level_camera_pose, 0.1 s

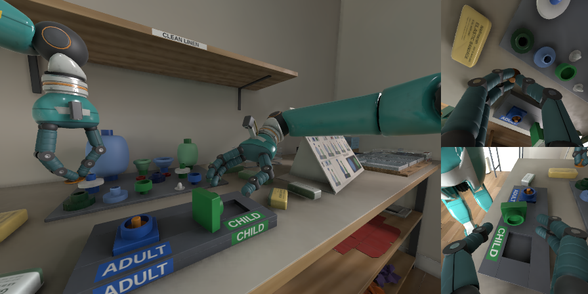R 17 100 281, -63 50 -59, -69 0 73, 73, tips 0 -46 146, 12 45 147, -12 45 147. L -292 80 290, 0 100 0, 51 0 86, 0, tips 0 9 145, 12 -8 146, -12 -8 147. Base. Camera 184, 0 11 99, 100 0 0
R504525320437550441431500573073t500500500i500500500m500500500 L427520323500600500551500586000t500500500i500500500m500500500 B500500500

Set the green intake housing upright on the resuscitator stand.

R499529316437550440431500573074t500499500 Lt500495498i500503499m500504498
